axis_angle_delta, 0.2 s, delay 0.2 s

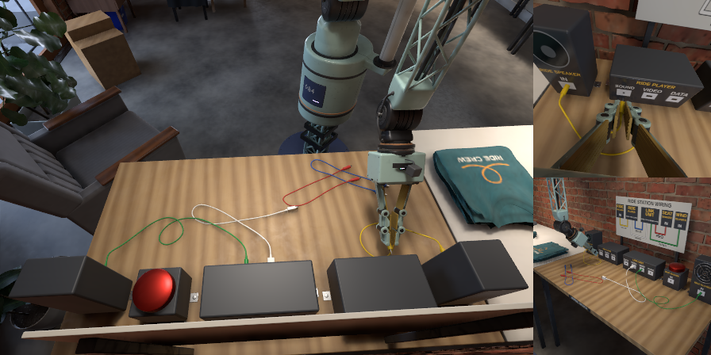R 541 611 76, 47 51 -72, 74 -67 1, 10. Camera 983 574 770, -40 -42 -82, -71 70 -1

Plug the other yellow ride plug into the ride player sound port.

position: 0.3 0.0 -0.3; rotation: 0.45 0.01 0.89 1.1; gripper: 0.0
